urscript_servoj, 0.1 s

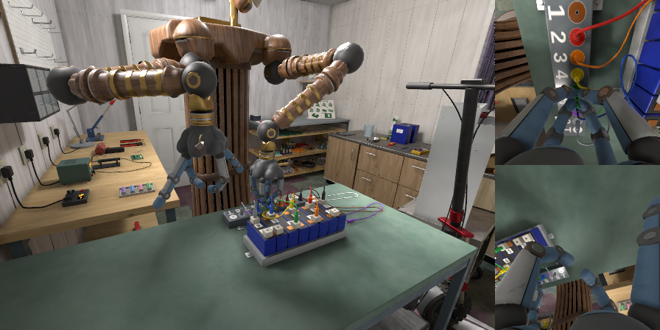R joints 87 82 -91 125 83 -93 -154, 501 -467 248, 0 0 -100, -98 -19 0, 24, tips 0 -22 163, 145 0 159, 0 22 163, -146 0 157. L joints -6 98 -128 112 83 -52 -32, 416 -145 74, 0 0 -100, 86 51 0, 6, tips 0 13 179, 14 -1 180, 1 -13 180, -12 1 180. Torso joints 440. Base. Camera 1030 -773 529, -71 62 -33, 65 76 1
servoj([1.5189, 1.4357, -1.5961, 2.1732, 1.4441, -1.6271, -2.6852]) # right
rq_move(224) # right
set_thumb([0.000, -0.022, 0.163]) # right
set_index([0.145, 0.000, 0.159]) # right
set_middle([0.000, 0.022, 0.163]) # right
set_ring([-0.146, 0.000, 0.157]) # right
servoj([-0.0983, 1.7129, -2.2267, 1.9486, 1.4538, -0.9119, -0.5665]) # left
rq_move(247) # left
set_thumb([0.000, 0.013, 0.179]) # left
set_index([0.014, -0.001, 0.180]) # left
set_middle([0.001, -0.013, 0.180]) # left
set_ring([-0.012, 0.001, 0.180]) # left
set_torso([0.440])
set_base([0.000, 0.000, 0.0000])

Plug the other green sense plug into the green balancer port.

set_thumb([0.000, -0.023, 0.163]) # right
set_index([0.146, 0.000, 0.157]) # right
set_middle([0.000, 0.022, 0.164]) # right
servoj([-0.0985, 1.7128, -2.2279, 1.9491, 1.4485, -0.9106, -0.5623]) # left
rq_move(255) # left
set_thumb([0.000, -0.005, 0.168]) # left
set_index([-0.015, 0.000, 0.161]) # left
set_middle([0.000, 0.016, 0.161]) # left
set_ring([0.016, 0.000, 0.161]) # left
set_base([0.000, 0.000, 0.0002])
